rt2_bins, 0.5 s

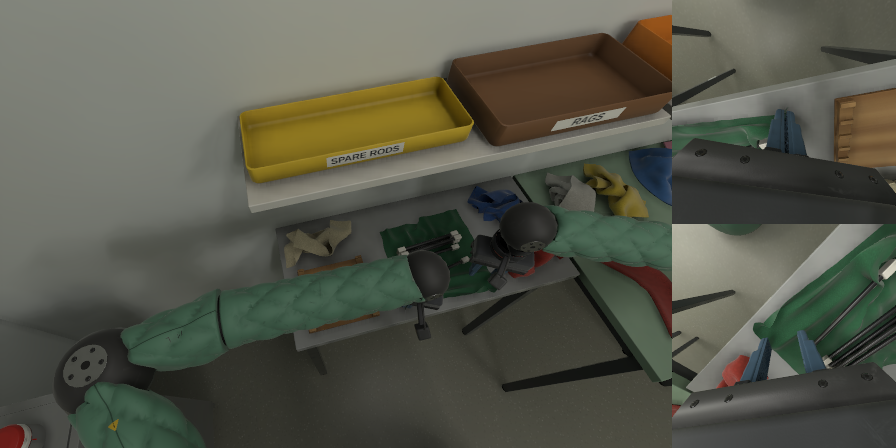R 632 -172 49, 0 0 -100, 48 88 0, 38. L 612 18 18, 8 -5 -100, 41 91 -1, 2. Base. Camera 417 211 748, 52 -9 -85, -21 -98 -3

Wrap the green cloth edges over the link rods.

0 154 149 132 128 127 63 158 128 128 128 128 128 128 255 128 128 128
